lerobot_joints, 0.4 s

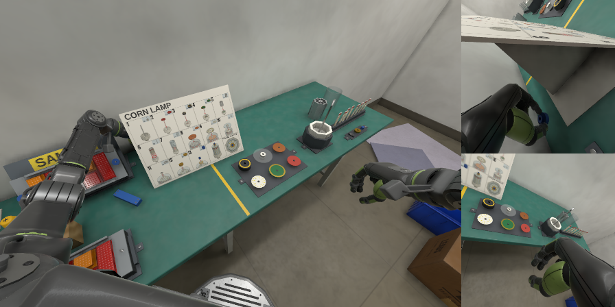R joints 66 81 -66 136 62 -66 47, 392 -266 205, 0 0 -100, 98 22 0, 16, tips 15 32 124, 23 62 125, 6 63 126, -10 40 66, -22 39 59. L joints 39 45 -8 50 74 -70 -84, 563 507 56, 23 16 -96, -62 78 -2, 10, tips 15 -29 124, 16 -62 125, 7 -45 62, -10 -43 56, -22 -42 50. Torso joints 452. Base. Head 12 48. Camera 100 17 615, 65 14 -75, 21 -98 0
{"right_j1.pos": 65.9, "right_j2.pos": 81.2, "right_j3.pos": -65.7, "right_j4.pos": 136.3, "right_j5.pos": 61.8, "right_j6.pos": -65.7, "right_j7.pos": 46.7, "right_grip.pos": 16, "right_thumb_x.pos": 14.9, "right_thumb_y.pos": 31.7, "right_thumb_z.pos": 124.3, "right_index_x.pos": 23.5, "right_index_y.pos": 62.0, "right_index_z.pos": 125.2, "right_middle_x.pos": 6.3, "right_middle_y.pos": 62.5, "right_middle_z.pos": 125.6, "right_ring_x.pos": -10.0, "right_ring_y.pos": 40.0, "right_ring_z.pos": 66.1, "right_little_x.pos": -21.5, "right_little_y.pos": 38.7, "right_little_z.pos": 59.4, "left_j1.pos": 38.5, "left_j2.pos": 45.3, "left_j3.pos": -7.9, "left_j4.pos": 50.4, "left_j5.pos": 74.0, "left_j6.pos": -70.3, "left_j7.pos": -84.2, "left_grip.pos": 10, "left_thumb_x.pos": 15.3, "left_thumb_y.pos": -28.9, "left_thumb_z.pos": 123.8, "left_index_x.pos": 15.6, "left_index_y.pos": -62.3, "left_index_z.pos": 125.0, "left_middle_x.pos": 6.5, "left_middle_y.pos": -45.0, "left_middle_z.pos": 62.3, "left_ring_x.pos": -10.4, "left_ring_y.pos": -43.0, "left_ring_z.pos": 55.7, "left_little_x.pos": -22.1, "left_little_y.pos": -42.0, "left_little_z.pos": 50.5, "t1.pos": 451.6, "forward.pos": 0.0, "left.pos": 0.0, "turn_left.pos": 0.0, "pan.pos": 12.1, "tilt.pos": 48.1}

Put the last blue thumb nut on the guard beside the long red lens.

{"right_j1.pos": 65.9, "right_j2.pos": 81.2, "right_j3.pos": -65.7, "right_j4.pos": 136.4, "right_j5.pos": 61.8, "right_j6.pos": -65.7, "right_j7.pos": 46.7, "right_grip.pos": 17, "right_thumb_x.pos": 14.9, "right_thumb_y.pos": 31.9, "right_thumb_z.pos": 124.5, "right_index_x.pos": 23.4, "right_index_y.pos": 61.8, "right_index_z.pos": 125.1, "right_middle_x.pos": 6.3, "right_middle_y.pos": 62.5, "right_middle_z.pos": 125.8, "right_ring_x.pos": -10.0, "right_ring_y.pos": 40.0, "right_ring_z.pos": 66.2, "right_little_x.pos": -21.3, "right_little_y.pos": 38.6, "right_little_z.pos": 59.3, "left_j1.pos": 36.8, "left_j2.pos": 48.1, "left_j3.pos": -6.5, "left_j4.pos": 55.1, "left_j5.pos": 75.1, "left_j6.pos": -72.7, "left_j7.pos": -81.5, "left_grip.pos": 0, "left_thumb_x.pos": 16.2, "left_thumb_y.pos": -41.8, "left_thumb_z.pos": 120.2, "left_index_x.pos": 17.3, "left_index_y.pos": -49.8, "left_index_z.pos": 120.6, "left_middle_x.pos": 6.5, "left_middle_y.pos": -45.0, "left_middle_z.pos": 62.3, "left_ring_x.pos": -10.6, "left_ring_y.pos": -43.3, "left_ring_z.pos": 55.6, "left_little_x.pos": -21.5, "left_little_y.pos": -41.2, "left_little_z.pos": 51.2, "t1.pos": 451.6, "forward.pos": 0.0, "left.pos": 0.0, "turn_left.pos": 0.0, "pan.pos": 12.1, "tilt.pos": 48.0}
